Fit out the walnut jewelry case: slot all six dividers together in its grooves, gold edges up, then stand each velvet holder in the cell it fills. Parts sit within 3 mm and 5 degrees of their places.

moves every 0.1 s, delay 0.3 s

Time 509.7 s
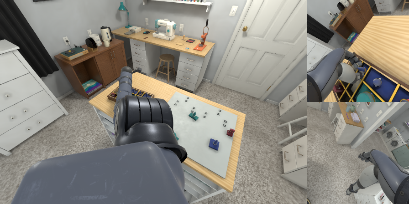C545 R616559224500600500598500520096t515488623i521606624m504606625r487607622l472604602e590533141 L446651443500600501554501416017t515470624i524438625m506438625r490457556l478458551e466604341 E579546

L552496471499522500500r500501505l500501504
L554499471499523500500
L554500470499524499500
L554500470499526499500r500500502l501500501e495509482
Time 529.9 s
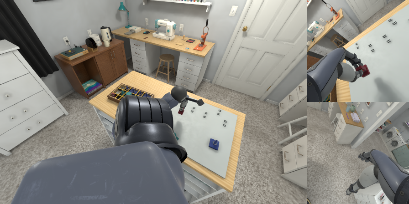C545 R616558224500600500598500520096t515488623i521606624m504606625r487607622l472604602e590533141 L541638376500600500453500412007t515465624i524442625m506442625r490458556l478458551e469622316 E579546

L444500523
L444500522
L444500522
L443500523
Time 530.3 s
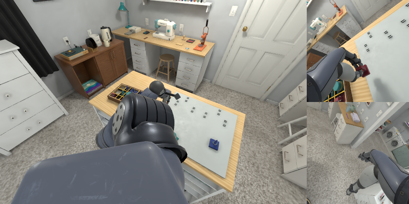C545 R616559224500600500598500520096t515488623i521606624m504606625r487607622l472604602e590533141 L517639386500600500454500411007t515465624i524442625m506442625r490458556l478458551e453616311 E579546

L444500523
L444501523
L444500523
L444500522
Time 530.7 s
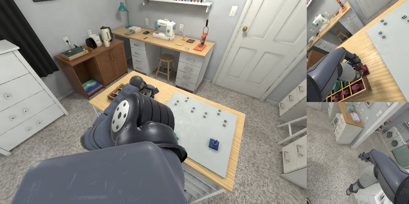C545 R616559224500600500598500520096t515488623i521606624m504606625r487607622l472604602e590533141 L492638395500600500454500411007t515465624i524442625m506442625r490458556l478458551e442609308 E579546

L444500522501499501500
L444501522
L444502523
L446505522
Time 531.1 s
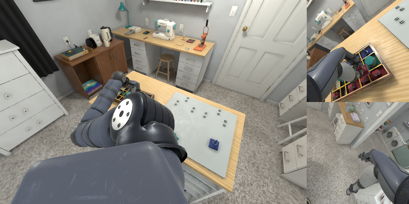C545 R616559224500600500598500520096t515488623i521606624m504606625r487607622l472604602e590533141 L467639405500600500454500411007t515465624i524442626m506442625r490458556l478458551e435602308 E579546

L450510520
L461515515
L476516509
L488513504
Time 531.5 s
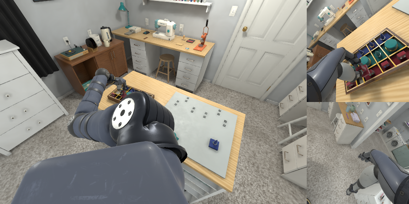C545 R616559224500600500598500520096t515488623i521606624m504606625r487607622l472604602e590533141 L443640415500600500454500411007t515465624i524442625m506442625r490458556l478458551e433596315 E579546

L496506501
hold
L500499500500500500500
L500500500
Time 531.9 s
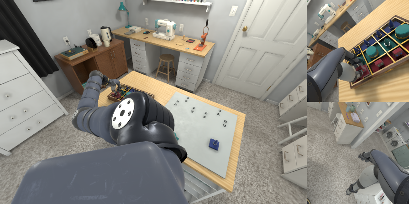C545 R616559224500600500598500519096t515488623i521606624m504606625r487607622l472604602e590533141 L433646418500600500455500411007t515465624i524442625m506442625r490458556l478458551e435594320 E579546

hold
hold
L500501500
L500503500501499500500
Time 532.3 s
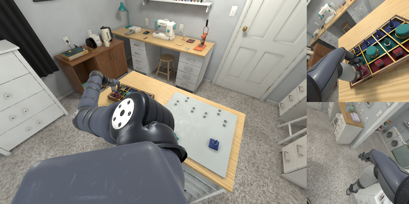C545 R616559224500600500598500519096t515488623i521606624m504606625r487607622l472604602e590533141 L433646418500600500455500411007t515465624i524442625m506442625r490458556l478458551e435594321 E579546

L500504500
L500504499500500500500
L500504499
L500505500
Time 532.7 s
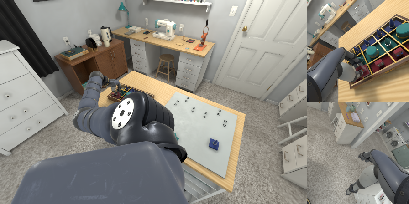C545 R616559224500600500598500520096t515488623i521606624m504606625r487607622l472604602e590533141 L433647418500600501455501411007t515465624i524442625m506442625r490458556l478458551e435595321 E579546

Lt500489497i498507498r500499500
hold
hold
L500501500
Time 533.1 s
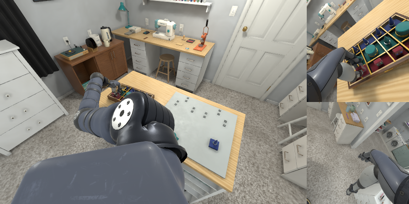C545 R616559224500600500598500520096t515488623i521606624m504606625r487607622l472604602e590533141 L433649418500600501455501411007t515465624i524442625m506442625r490458556l478458551e436596321 E579546

L499503500
L499505500
L500505500
L500505500
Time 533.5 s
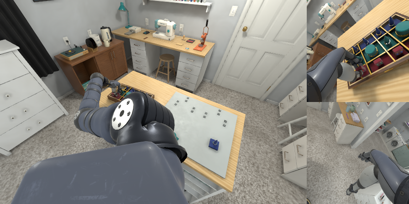C545 R616559224500600500598500520096t515488623i521606624m504606625r487607622l472604602e590533141 L433649418500600501455501411007t514465625i523443626m506442625r490457556l478458551e436596321 E579546

L500505499
L500506499
L500506500
L500505500
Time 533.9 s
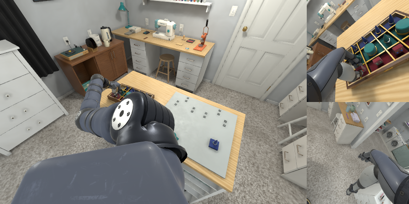C545 R616559224500600500598500519096t515488623i521606624m504606625r487607622l472604602e590533141 L433652418499600501455501411007t514465625i523443626m506442625r490457556l478458551e436596321 E579546

L500503500
L500502500
L500501500
hold
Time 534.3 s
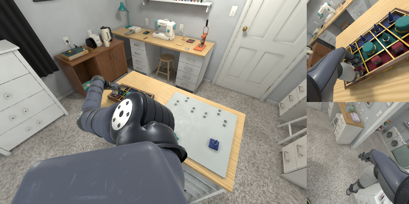C545 R616559224500600500598500519096t515488623i521606624m504606625r487607622l472604602e590533141 L433654418500600501455501411007t514465625i523443626m506442625r490457556l478458551e437597321 E579546

hold
Lt501494498i500503499m500503499
L500500500t501500500i500500501m500501500
Lt500502500i500498500m500498500
L500498500t500503500i500497500m500497500
L500490500t500503500i500496499m500496500
L503482499t500505500i500493500m500495500r500501502l500501501
L516476495500501500500t501503500i500495500m500496500r500500504l501503503
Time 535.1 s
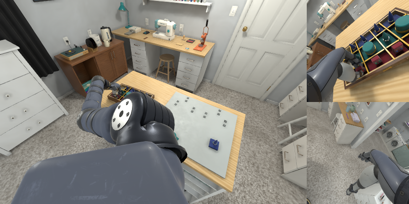C545 R616559224500600500598500519096t515488623i521606624m504606625r487607622l472604602e590533141 L433654418500600501455501411011t514467625i523442626m506441625r490457556l478458551e437597322 E579546

L531475490500503500500r500501505l501502505
L544480486500504500500r500503505
L553486483500504499500r500503504l500500502
L556492481500505499500r500502503l500500502
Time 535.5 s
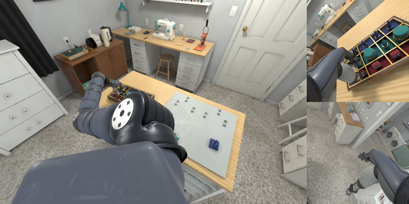C545 R616559224500600500598500520096t515488623i521606624m504606625r487607622l472604602e591533141 L438646417499600501454501411021t514472625i523436626m506436625r490457559l478460553e435596319 E579546

L556497480499506500500r500500502
L556499478499506500500r500500502e507513492
L556500477500506499500l501500502
L555500477500506499500r500500502
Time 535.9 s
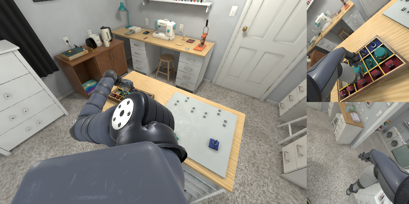C545 R616559224500600500598500519096t515488623i521606624m504606625r487607622l472604602e590533141 L461641410499600501448501415021t515472625i523435626m506436625r490460564l478461556e434599312 E579546

L554500475499507500500
L554499474499507500500l500500501
L553500473500507499500
L553500472500507499500
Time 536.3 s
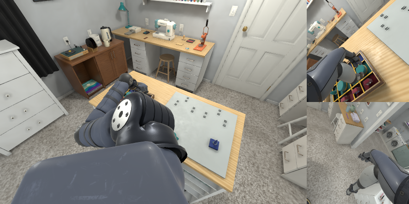C545 R616558224500600500598500519096t515488623i521606624m504606625r487607622l472604602e590533141 L485641400500600501440501420021t515472625i523435626m506435625r490460566l479461559e437604310 E579546

L552500471500506500500
L551499471500506500500
L551499469499507499500
L550500468499507499500
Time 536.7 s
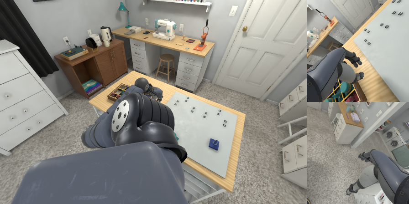C545 R616558224500600500598500519096t515488623i521606624m504606625r487607622l472604602e590533141 L509640388500600501433500426021t515472625i523435626m506435625r490460566l479461559e442608310 E579546

L550500467500507500500
L549500466500507500500
L548500465499507500500
L548500464499506499500
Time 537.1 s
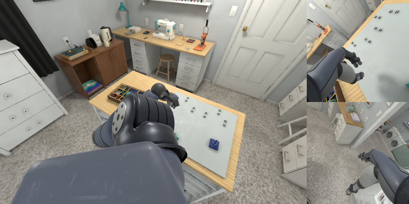C545 R616558224500600500598500519096t515488623i521606624m504606625r487607622l472604602e590533141 L531640374500600501426500433021t515472625i523435626m506435625r490460566l479461559e449613313 E579546

L547500463500506499500
L546499462500506500500e535514502
L545499461499506500500e538514500
L544500460499506500500
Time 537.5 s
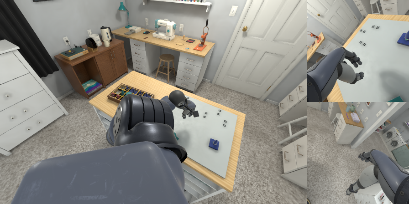C545 R616558224500600500598500519096t515488623i521606624m504606625r487607622l472604602e590533141 L552641359500600500419500441021t515472625i523435626m506435625r490460566l479461559e461619316 E579546

L543501460500505500500
L540503462500504499500
L535507465500504499500
L525511474500503500500
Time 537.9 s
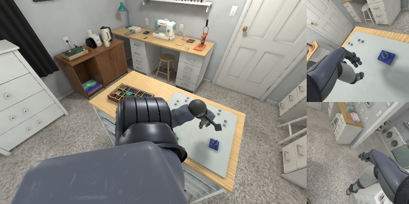C545 R616558224500600500598500519096t515488623i521606624m504606625r487607622l472604602e590533141 L572640342500600500414500448021t515472625i523435626m506435625r490460566l479461559e477624317 E579546

L514512485499502500500
L506507494
hold
L499500500
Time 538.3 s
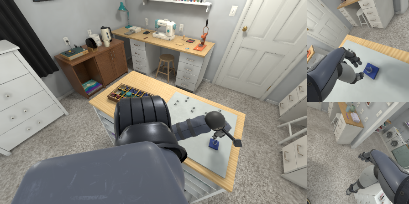C545 R616559224500600500598500519096t515488623i521606624m504606625r487607622l472604602e590533142 L586644329500600500412500453021t515472625i523435626m506435625r490460566l479461559e490628313 E579546

hold
L500501499
L500506499
L499512499
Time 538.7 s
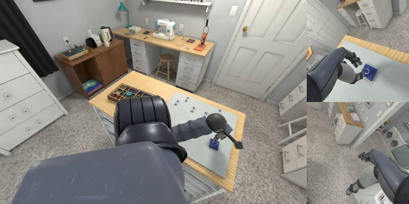C545 R616558224500600500598500520096t515488623i521606624m504606625r487607622l472604602e590533141 L586645328500600500412500453021t515472625i523435626m506435625r490460566l479461559e491628312 E579546

L499516500
L500518500501501499500
L500515500
L499511500500500500500
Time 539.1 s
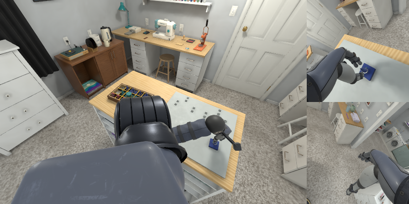C545 R616559224500600500598500520096t515488623i521606624m504606625r487607622l472604602e590533141 L586649327500600500412500453021t515472625i523435626m506435625r490460566l479461559e490628311 E579546

L500506500
hold
hold
hold
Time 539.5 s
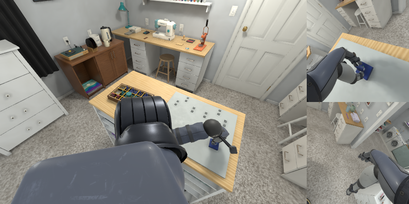C545 R616558224500600500598500519096t515488623i521606624m504606625r487607622l472604602e590533141 L586655327500600500411500454021t515472625i523435626m506435625r490460566l479461559e487629310 E579546

Lt500494500i500506500m500505500
hold
Lt500494500i500506500m500505500
Lt500495500i500507500m500505500
Lt500500499i500502500m500505500
Lt500496499i500503499m500501499
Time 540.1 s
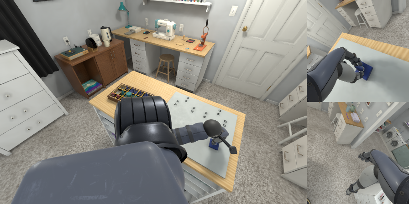C545 R616558224500600500598500519096t515488623i521606624m504606625r487607622l472604602e590533141 L586655327500600500411500453014t515468625i524439626m506439626r490460566l479461559e487629310 E579546

Lt501491497i499504498m500502498r500499498l500500499
Lt501486496i499505497m500503497r500500497l501500497
Lt501490497i499504498m500503498
Li499505498m500504498r500500497
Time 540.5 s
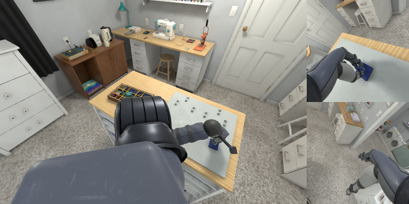C545 R616558224500600500598500519096t515488623i521606624m504606625r487607622l472604602e590533141 L586655327501600500411501453011t515468625i524442626m506442626r490460566l479461559e487629310 E579546

Lr500500497l501499498
Ll501499498
Lt502491498r500500497l500500498
L499495501l500500498
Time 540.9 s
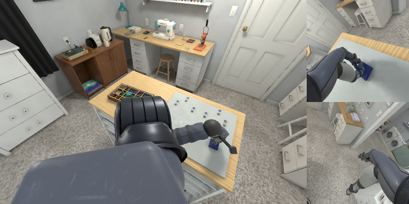C545 R616558224500600500598500520096t515488623i521606624m504606625r487607622l472604602e590533141 L586655327500600500411500453009t515465624i524442625m506441625r490460563l479461556e487629310 E579546

L498486502500499500500
L491477510500497500500r500499497l500499498
L479472520500495500500i498506498
L468473530500492500500m500505498
L461477537500490500500t501490497r500499499l500499499
